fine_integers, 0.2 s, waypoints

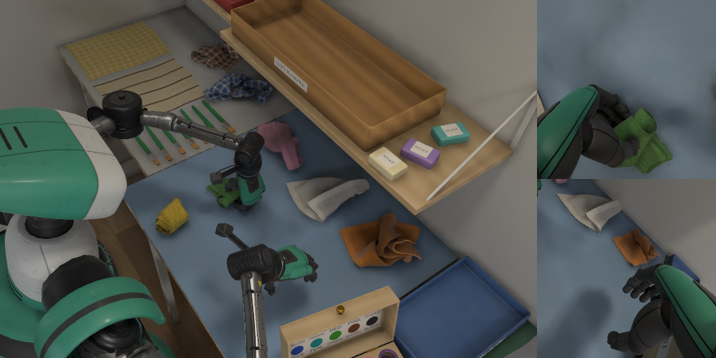R 441 -209 128, 1 0 -100, 99 11 1, 60, tips 15 9 124, 21 84 125, 4 84 125, -13 85 121, -27 87 109. L 513 128 29, -10 69 -71, -11 70 70, 24, tips 15 -29 124, 21 -68 125, 4 -68 124, -12 -66 122, -28 -68 109. Base. Camera 79 -652 1092, 38 54 -75, 82 -57 1
44093,-20851,12841,20889,23400,54,5991,1516,938,12432,2097,8422,12521,396,8435,12508,-1290,8450,12117,-2717,8723,10915,51258,12847,2943,2255,-28491,-11700,2354,1518,-2921,12358,2130,-6780,12474,414,-6771,12442,-1245,-6588,12167,-2784,-6811,10941,0,0,0

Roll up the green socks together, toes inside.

44112,-20793,12866,20808,23451,33,5983,1520,935,12433,2090,8388,12515,401,8485,12510,-1287,8455,12113,-2718,8718,10917,51225,13055,2712,2258,-28489,-11668,1499,1517,-3434,12292,2034,-6322,12493,416,-6586,12438,-1246,-6278,12169,-2789,-6391,10943,-22,28,3
